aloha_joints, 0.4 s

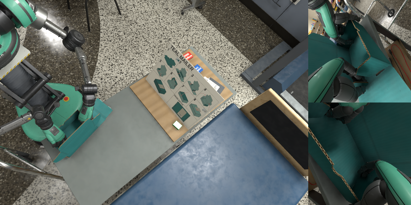R joints 58 40 -74 110 24 -94 53, 472 -159 35, -13 -41 -90, 99 4 -15, 76, tips 15 1 125, 24 92 126, 6 92 126, -10 40 66, -21 39 60. L joints 44 25 -46 86 63 -59 -65, 549 23 21, 38 -3 -92, 3 100 -2, 0, tips 14 -38 124, 25 -49 125, 7 -51 124, -10 -42 56, -22 -42 51. Torso joints 238. Base. Camera 910 -120 1141, -11 37 -92, 84 53 12
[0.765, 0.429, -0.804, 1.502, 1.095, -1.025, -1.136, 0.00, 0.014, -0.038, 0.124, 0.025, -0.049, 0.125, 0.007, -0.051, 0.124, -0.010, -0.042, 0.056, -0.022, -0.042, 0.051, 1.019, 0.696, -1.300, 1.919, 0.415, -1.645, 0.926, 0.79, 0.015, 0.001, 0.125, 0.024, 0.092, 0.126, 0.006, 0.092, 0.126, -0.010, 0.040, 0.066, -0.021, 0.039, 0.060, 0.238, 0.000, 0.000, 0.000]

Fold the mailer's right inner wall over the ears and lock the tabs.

[0.766, 0.420, -0.813, 1.465, 1.093, -1.025, -1.155, 0.01, 0.019, -0.066, 0.111, 0.019, -0.036, 0.119, 0.005, -0.040, 0.118, -0.010, -0.042, 0.056, -0.021, -0.042, 0.051, 1.009, 0.719, -1.293, 1.915, 0.420, -1.634, 0.931, 0.63, 0.015, 0.003, 0.125, 0.024, 0.091, 0.126, 0.004, 0.084, 0.125, -0.009, 0.041, 0.066, -0.021, 0.039, 0.060, 0.238, 0.000, 0.000, -0.001]
